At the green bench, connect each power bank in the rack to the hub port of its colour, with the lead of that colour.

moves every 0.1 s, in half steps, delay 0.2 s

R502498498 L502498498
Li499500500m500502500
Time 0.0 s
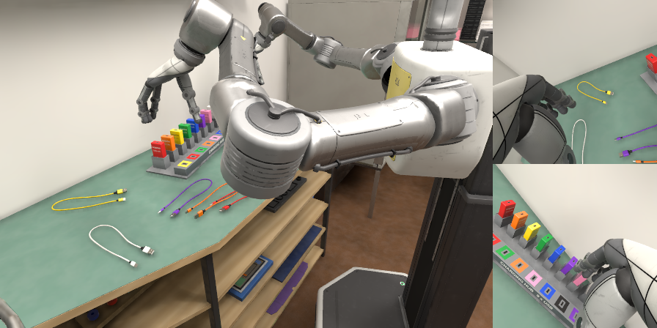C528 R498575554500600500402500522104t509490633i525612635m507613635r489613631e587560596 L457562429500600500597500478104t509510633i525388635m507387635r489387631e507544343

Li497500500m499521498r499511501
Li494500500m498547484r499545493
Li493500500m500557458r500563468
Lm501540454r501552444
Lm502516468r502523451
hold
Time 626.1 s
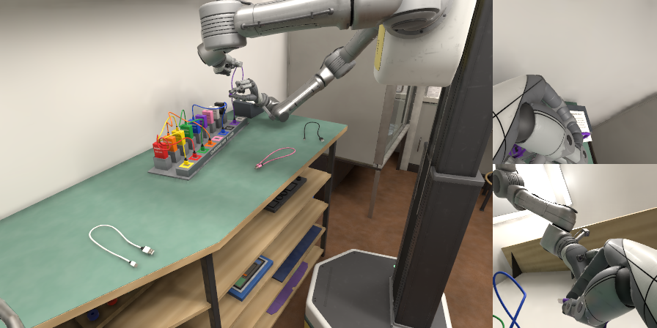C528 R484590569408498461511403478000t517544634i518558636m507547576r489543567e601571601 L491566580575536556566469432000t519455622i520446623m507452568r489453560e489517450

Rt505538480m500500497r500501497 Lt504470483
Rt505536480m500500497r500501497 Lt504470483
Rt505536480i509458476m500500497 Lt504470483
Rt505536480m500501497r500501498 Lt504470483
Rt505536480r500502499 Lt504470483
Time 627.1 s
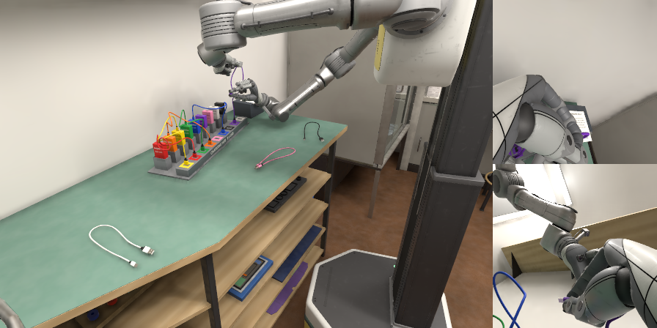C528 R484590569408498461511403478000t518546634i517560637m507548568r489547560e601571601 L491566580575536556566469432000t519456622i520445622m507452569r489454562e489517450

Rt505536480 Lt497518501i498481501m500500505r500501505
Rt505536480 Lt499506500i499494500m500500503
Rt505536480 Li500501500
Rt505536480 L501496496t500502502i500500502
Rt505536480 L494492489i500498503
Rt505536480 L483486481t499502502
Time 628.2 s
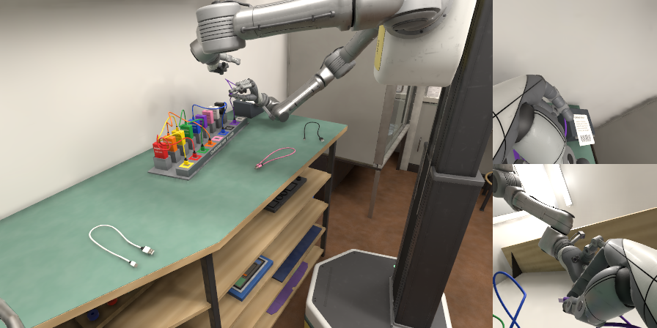C528 R484590569408498461511403478000t518546634i517560637m507548568r489547560e601571601 L485562575575536556566469432035t514485626i516413627m507453580r489456572e488517445

Rt505536480 L480464479
Rt505536480 L492480489
Rt505536480
Rt505536480
Rt505536480
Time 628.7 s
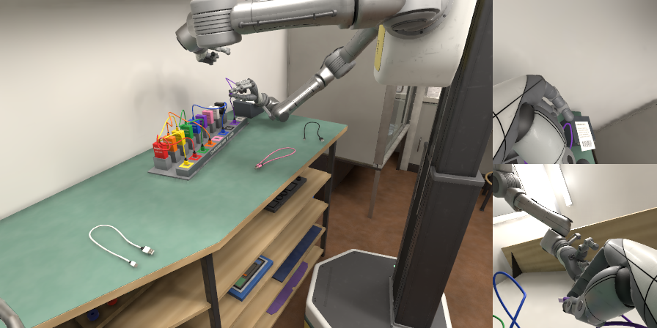C528 R484590569408498461511403478000t518546634i517560637m507548568r489547560e601571602 L477552569575536556566469432036t513485626i516413627m507453580r489456572e487513440

Rt505536480
Rt505536480 Lt500499499i500501499
Rt505536480 L502496489498498502500t501495496i500504496
Rt505536480 L503494479497498505500t502492496i501508496
R501494496502502500500t505536480 L502490463495500509500t502491498i501509498
R503494493504506497500t505536480 L501488447494500513500t501493500i500504500
R505490493506512497500t505536480 L501482431493498517500t501495500i501504500
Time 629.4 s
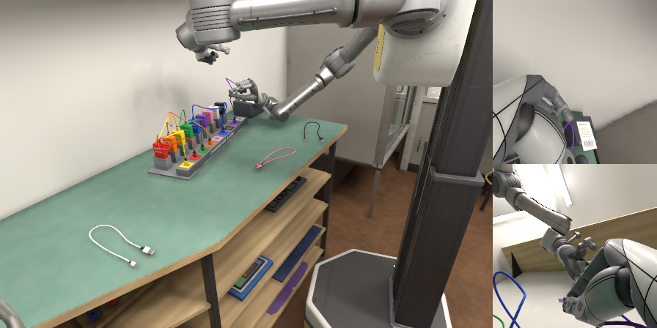C528 R484590569408498461511403478000t518546634i517560637m507548568r489547560e601571602 L477551567574537556567469433029t515480623i516418624m507453580r489456572e486511438

R505488493507516495500t505536480 L501482417489496520500t498506502i500502499e500418437
R505486491509522492500t505536480 L501482407487496522500t499498500i502511497m500500498r500500498e506406438
R504484489513528492500t505536480 L500484403486498525500i500502500m500499500r500500499e515404441
R506484489515530491500t505536480 L500492403484498525500t501489497i501505499m500500499e522410446
R504484489514530490500t505536480 L502500402484498525500t500498499i499497501m500500501r500500501e520450434
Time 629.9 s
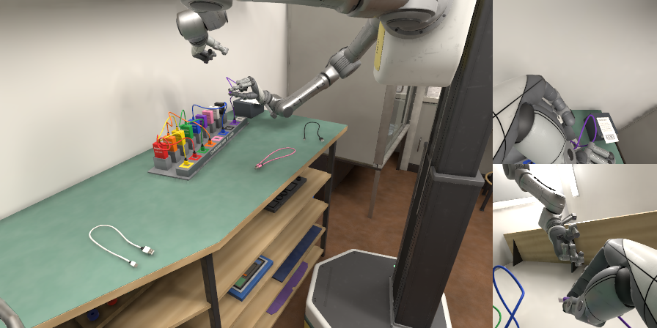C528 R484588568404504473504404472000t518546634i517560637m507548568r489547560e608572603 L476548548564554555574475437021t515477624i518427622m507453580r489456571e486490422

R504486487518526487500t505536480 L503508404486498525500i499498501e512502415
R502490486522522486500t505536480 L500516403487496522500m500500501e512522413
R500496486524516486500t505536480 L500518403487498522500
R500500488528512483500t505536480 L503518404486498525500
R502502488530508483500t505536480 L503516408486498525500
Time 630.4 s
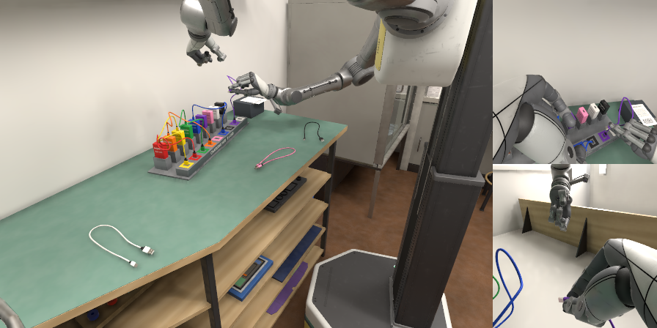C528 R484585567402517500484411458000t518546634i517560637m507549568r489547560e622580597 L474550521547574548581485443016t516472622i517427623m507453580r489456571e491480400

R502506488532504483500t505536480 L504518412487498522500
R498508488531502481500t505536480 L503516422489498518500
R496508488531502479500t505536480 L502514437490498514500
R491510493529502477500t505536480 L500510453492500511500
R485508496524500476500t505536480 L501506469495500507500
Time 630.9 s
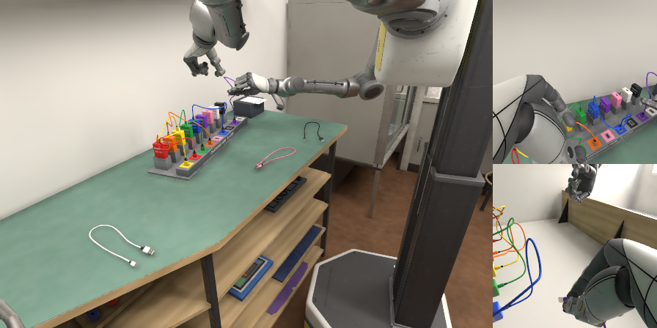C528 R484587564405530513469428438000t518546634i517560637m507549568r489547560e627592581 L474555498530587540584496446016t516472622i517427624m507453580r489456571e498484379

R478508500520496472500t505536480e451504488 L502502486497500505500
R472508503515492469500t505536480e441490512
R466506505513490467500t505536480 L502500502500500500500
R461506506511490468500t505536480
R459506507509490466500t505536480
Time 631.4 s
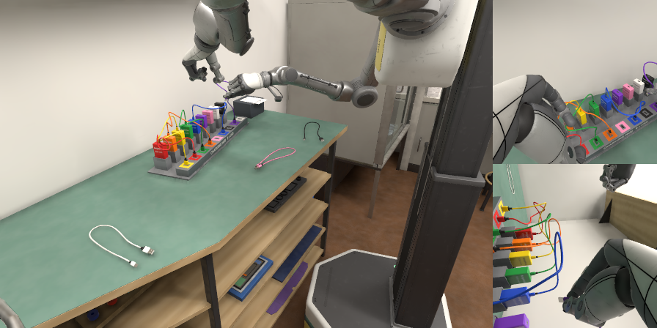C528 R479591563416550520455455422000t518546634i517560637m507549568r489547560e617595574 L473557488522591535585500447016t516472622i517427624m507453580r489456571e501485373

R459506507509488466500t505536480
R459508507509488468500t505536480
R459510507509490470500t505536480
R457512507508490474500t505536480
R454516505508490476500t505536480 L504498499
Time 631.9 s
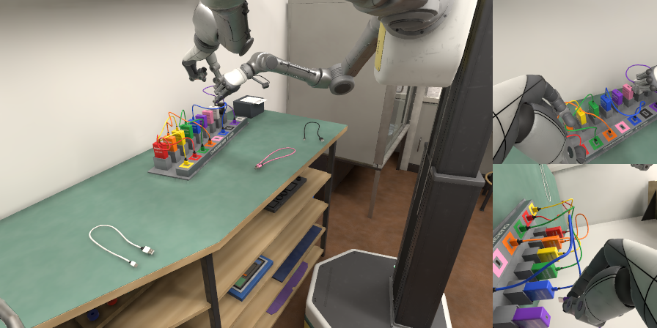C528 R469594565431570518453476415000t518546634i517560637m507549568r489547560e596583586 L473557488522591536585500447016t516472622i517427624m507453580r489456571e501485373

R456518505509490478500t505536480
R458518505507490483500t505536480
R463514506506492485500t505536480
R470512505504494487500t505536480
R480508501505496491500t505536480
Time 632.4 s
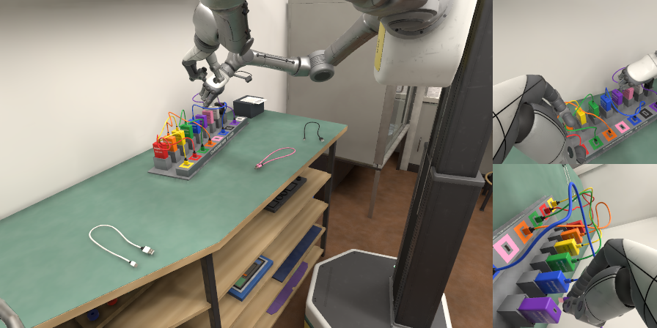C528 R455601567448583518459494409000t518546634i517560637m507549568r489547560e576570589 L473557488522591536585500447016t516472622i517427624m507453580r489456571e501485373

R488504502503498495500t505536480
R496500501t505536480
R500500500t505536480
Rt505536480
Rt505536480
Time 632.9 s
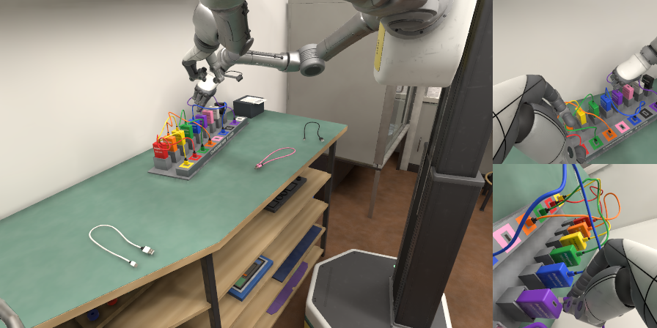C528 R450603568454587519462500408000t518546634i517560637m507549568r489547560e567564587 L473557488522591536585500447016t516472622i517427624m507453580r489456571e501485373

Rt505536480
Rt505536480
Rt505536480
R504498501t505536480 L503498504
Rt505536480 L503498506
Rt505536480 Le495494509
Rt505536480
Rt505536480 L504498499
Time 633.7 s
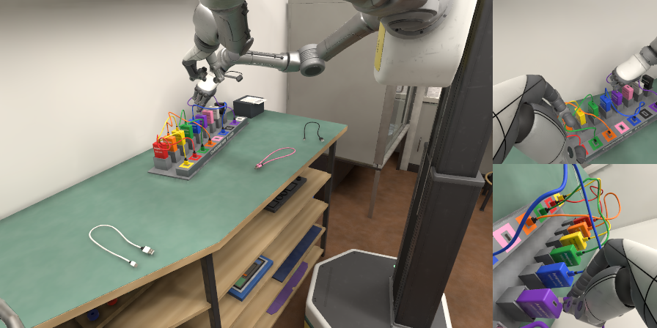C528 R450604568454587519462500408000t518546634i517560637m507549568r489547560e567564587 L473557489522591536585500447016t516472622i517427624m507453580r489456571e501485374

R502498502500498500500t505536480
R503500504494494499500t505536480
R503504508486490500500t505536480
R503506508482488501500t505536480
R503506508482490501500t505536480
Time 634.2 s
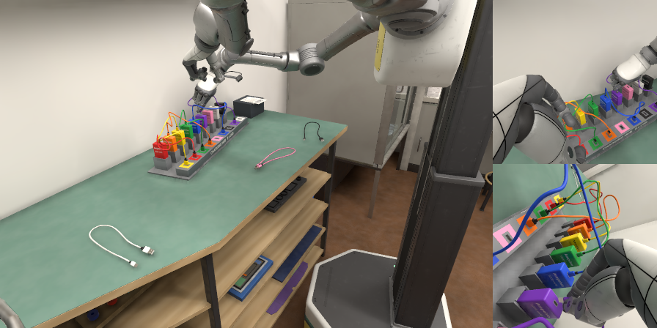C528 R450604568453587515465497407000t518546634i517560637m507549568r489547560e567564587 L473557489522591536585500447016t516472622i517427624m507453580r489456571e501484374

R503504506488494500500t505536480
R500502502t505536480
R498500500t505536480
R496498501t505536480
R496498503t505536480
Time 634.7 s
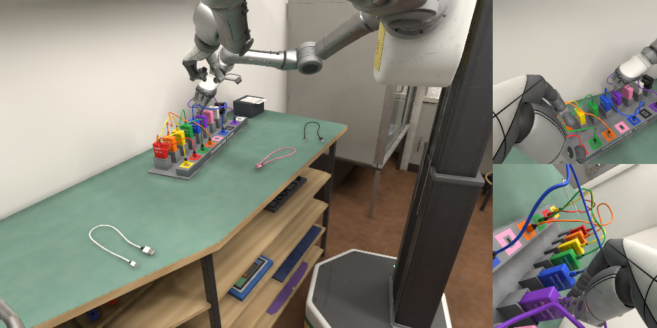C528 R449606569453588502470487405000t518546634i517560637m507549568r489547560e565562587 L473557489522591536585500447016t516472622i517427624m507453580r489456571e501484374

R498500502500500502500t505536480
R500500502503498508500t505536480
R504500499507496515500t505536480
R508502499510498525500t505536480
R512504496511500533500t505536480
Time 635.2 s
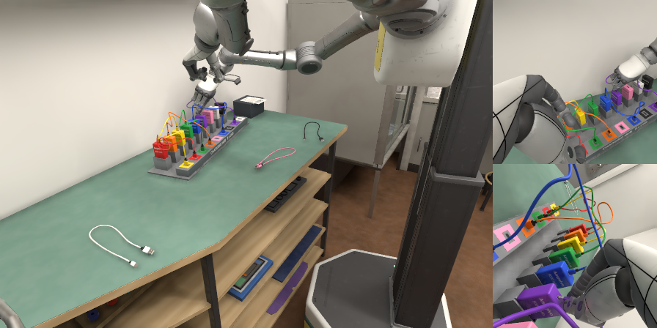C528 R448606570449586503472487405000t518546634i517560637m507549568r489547560e565562587 L473557489522591536585500447016t516472622i517427624m507453580r489456571e501484374

R513506496511500533500t505536480
R512508498511498529500t505536480
R508510499507492519500t505536480
R506510501504488510500t505536480
R502510502500496502500t505536480
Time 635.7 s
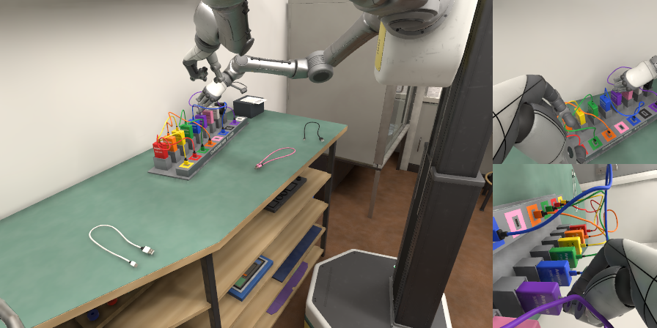C528 R450606569429569510477490403000t518546634i517560637m507549568r489547560e576571587 L473557489522591536585500447016t516472622i517427624m507453580r489456571e501484374

R502512500500506500500t505536480
Rt505536480
Rt505536480
R502510500t505536480
Rt505536480
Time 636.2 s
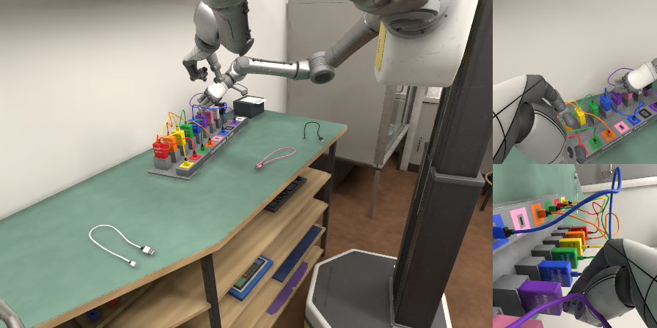C528 R450607569426567510478490403000t518546634i517561637m507549568r489547560e577572587 L473557489522591536585500447016t516472622i517427624m507453580r489456571e501485374

Rt505536480
Rt505536480
R502512502498500498500t505536480
R503514504495496497500t505536480
R505516503495494495500t505535480
R502518502495496497500t504535480
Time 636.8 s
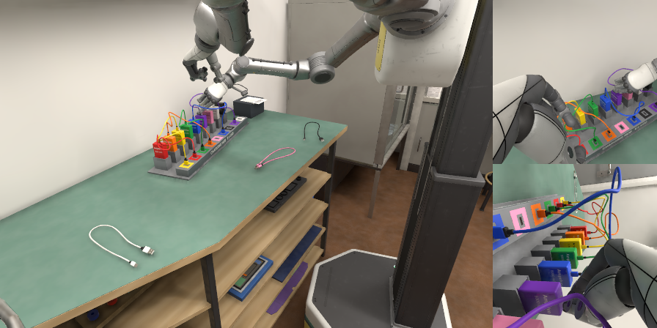C528 R450607569426567509479489403000t518546634i517561637m507549568r489547560e577572587 L473557489522591536585500447016t516472622i517427624m507453580r489456571e501485374

R502518502t504535481
Rt504535481
Rt504535481
Rt504535481
Rt504535481
Rt504535481
Rt504535481
Rt504535481 L498500502
Rt504535481
Rt504535481
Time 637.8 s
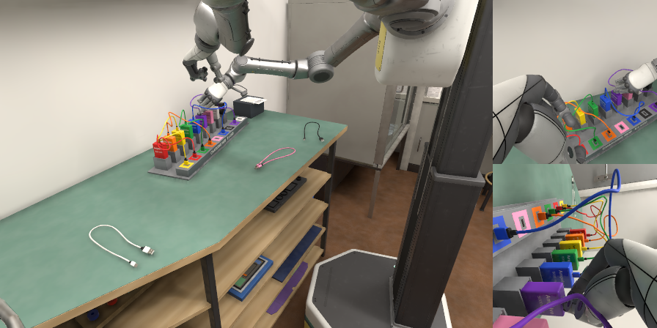C528 R450608570427568505481487403000t518547633i517561637m507549568r489547560e576571587 L473557489522591536585500447016t516472622i517427624m507453580r489456571e501485374

Rt504535481
Rt504535481
Rt504535481
R502508500502500498500t504535481
R502504498t504534481
R502500498502502500500t503525488i507467484m500500502r500499502
R502498498504502499500t501510496i503483493m500500505r500497507
Rt499495500i500500498m500499509r500499507
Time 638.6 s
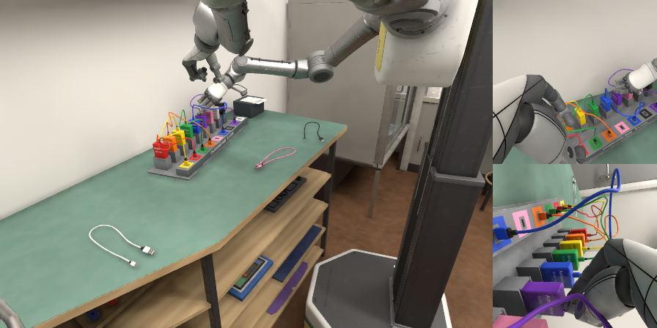C528 R450608569427568506481488403000t518546633i517561637m507549568r489547560e576571588 L473557489522591536585500447016t516472622i517427624m507453580r489456571e501485374

Rt498490501i499505499m500499505r500497508
Rt498486500i499510498m500500503r500499505
R504498501t498487500i499511499m500500502
Rt499494500i499506500
Rt500499500i500501501m500500502
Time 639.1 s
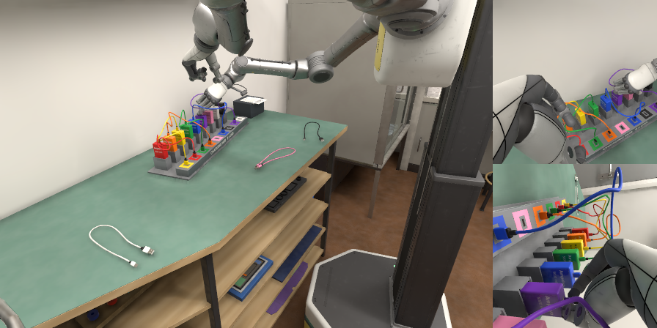C528 R450608569428568508480490403001t517538634i517563635m507548576r489544569e577572587 L473557489522591536585500447016t516472622i517427624m507453580r489456571e501485374

Rt500502500m500500502
R502498500
Rm500500502
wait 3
L504498499
L506498499
hold
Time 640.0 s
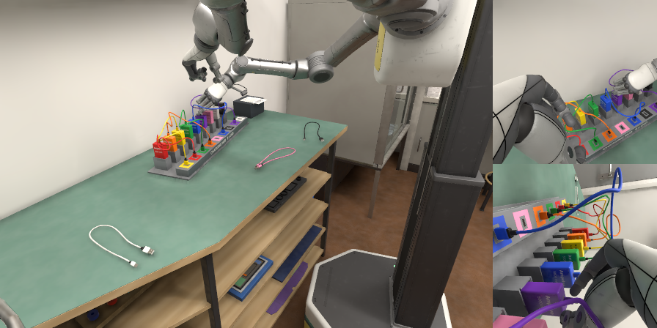C528 R450608569427568508480490403011t515531634i517570635m507547580r489544571e577572588 L473557489522591536585500447016t516472622i517427624m507453580r489456571e501485374

hold
hold
R508492497
R515484493
R525472490
